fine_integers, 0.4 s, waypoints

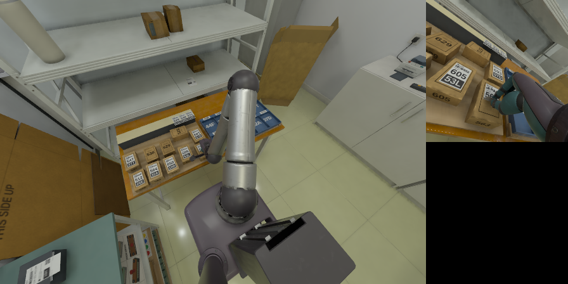R 449 -48 834, 23 -1 -97, 96 -18 23, 0, tips 15 39 124, 17 51 125, 6 44 69, -10 42 61, -22 40 55. Base. Camera 4 119 1619, 49 -26 -83, -47 -88 0
44925,-4842,83376,22880,18965,2598,0,1539,3925,12443,1708,5071,12546,620,4357,6868,-976,4162,6058,-2175,4041,5489,0,0,0

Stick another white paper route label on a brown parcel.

45145,-4800,83372,23546,19503,1410,0,1607,4283,12271,1772,4680,12401,618,4357,6891,-979,4172,6040,-2152,4043,5484,3,2,1
